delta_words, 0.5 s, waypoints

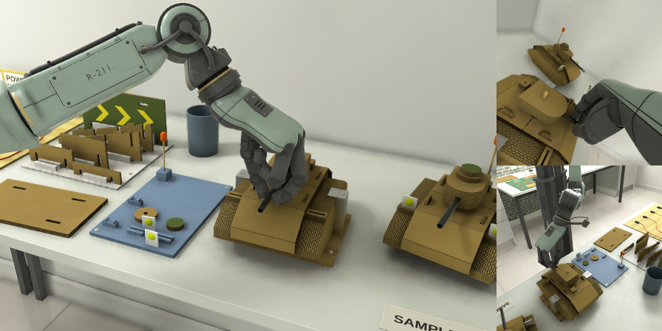R 46 384 657, 4 100 1, 92 -4 -38, 5, tips 15 44 148, 30 67 150, 9 68 150, -13 52 67. Camera 1354, 1 47 88, 100 -2 0

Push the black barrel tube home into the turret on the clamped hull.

R away 1 tipaway 0 open 14t502493500i500508500m500506500r500499505
